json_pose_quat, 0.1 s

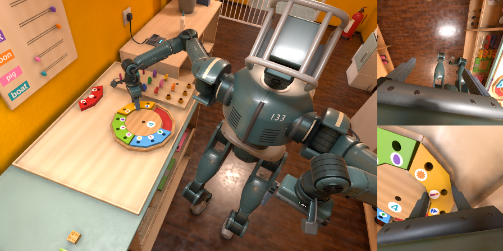R 106 -565 51, 4 11 -99, -50 -86 -11, 53. L 358 202 316, 0 0 -100, 0 -100 0, 110. Base. Camera 733 78 911, -59 -31 -75, -56 82 10
{"right": {"position": [0.106, -0.565, 0.051], "rotation": [0.057, -0.964, 0.259, -0.003], "gripper": 0.053}, "left": {"position": [0.358, 0.202, 0.316], "rotation": [0.001, 1.000, 0.000, 0.000], "gripper": 0.110}, "base": [0.000, 0.000, 0.000]}

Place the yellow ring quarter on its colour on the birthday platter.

{"right": {"position": [0.106, -0.567, 0.049], "rotation": [0.055, -0.964, 0.259, -0.002], "gripper": 0.044}, "left": {"position": [0.358, 0.201, 0.316]}}
